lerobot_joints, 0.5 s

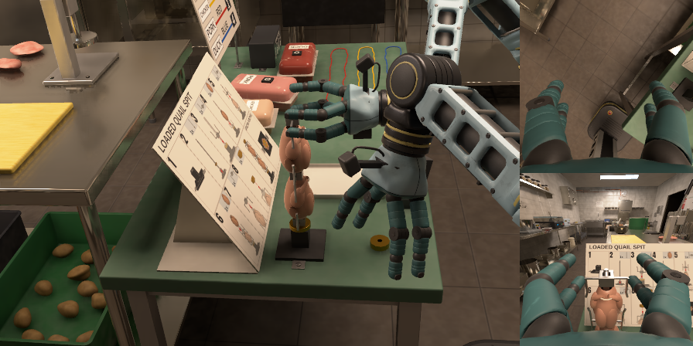R joints 142 -1 -120 111 -138 80 36, 538 56 286, 100 4 0, 4 -100 0, 81, tips 19 -49 131, 19 49 131, -19 40 132, -19 -40 132. L joints 133 66 -102 121 -81 108 -5, 408 301 212, 24 24 -94, 57 -82 -7, 112, tips 19 66 131, 19 -66 131, -19 -66 131, -19 66 131. Torso joints 511. Base. Camera 419 941 729, 18 -83 -53, -98 -16 -9
{"right_j1.pos": 141.5, "right_j2.pos": -0.6, "right_j3.pos": -120.1, "right_j4.pos": 110.6, "right_j5.pos": -137.8, "right_j6.pos": 79.8, "right_j7.pos": 35.5, "right_grip.pos": 73, "right_thumb_x.pos": 18.7, "right_thumb_y.pos": -48.8, "right_thumb_z.pos": 131.2, "right_index_x.pos": 18.6, "right_index_y.pos": 48.7, "right_index_z.pos": 131.3, "right_middle_x.pos": -18.6, "right_middle_y.pos": 40.3, "right_middle_z.pos": 132.0, "right_ring_x.pos": -18.6, "right_ring_y.pos": -40.2, "right_ring_z.pos": 131.9, "left_j1.pos": 133.2, "left_j2.pos": 66.1, "left_j3.pos": -101.7, "left_j4.pos": 120.9, "left_j5.pos": -81.2, "left_j6.pos": 108.2, "left_j7.pos": -4.8, "left_grip.pos": 100, "left_thumb_x.pos": 18.6, "left_thumb_y.pos": 66.1, "left_thumb_z.pos": 131.0, "left_index_x.pos": 18.6, "left_index_y.pos": -66.1, "left_index_z.pos": 131.1, "left_middle_x.pos": -18.6, "left_middle_y.pos": -66.1, "left_middle_z.pos": 131.1, "left_ring_x.pos": -18.6, "left_ring_y.pos": 66.1, "left_ring_z.pos": 131.0, "t1.pos": 511.4, "forward.pos": 0.0, "left.pos": 0.0, "turn_left.pos": 0.0}

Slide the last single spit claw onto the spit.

{"right_j1.pos": 140.8, "right_j2.pos": -1.2, "right_j3.pos": -120.5, "right_j4.pos": 110.8, "right_j5.pos": -138.4, "right_j6.pos": 80.4, "right_j7.pos": 36.5, "right_grip.pos": 73, "right_thumb_x.pos": 18.7, "right_thumb_y.pos": -49.0, "right_thumb_z.pos": 131.2, "right_index_x.pos": 18.6, "right_index_y.pos": 49.0, "right_index_z.pos": 131.2, "right_middle_x.pos": -18.6, "right_middle_y.pos": 37.3, "right_middle_z.pos": 132.0, "right_ring_x.pos": -18.6, "right_ring_y.pos": -37.1, "right_ring_z.pos": 131.9, "left_j1.pos": 133.2, "left_j2.pos": 66.1, "left_j3.pos": -101.7, "left_j4.pos": 120.9, "left_j5.pos": -81.1, "left_j6.pos": 108.2, "left_j7.pos": -4.8, "left_grip.pos": 100, "left_thumb_x.pos": 18.6, "left_thumb_y.pos": 66.1, "left_thumb_z.pos": 131.0, "left_index_x.pos": 18.6, "left_index_y.pos": -66.1, "left_index_z.pos": 131.1, "left_middle_x.pos": -18.6, "left_middle_y.pos": -66.1, "left_middle_z.pos": 131.1, "left_ring_x.pos": -18.6, "left_ring_y.pos": 66.1, "left_ring_z.pos": 131.0, "t1.pos": 511.4, "forward.pos": 0.1, "left.pos": -0.1, "turn_left.pos": 0.0}
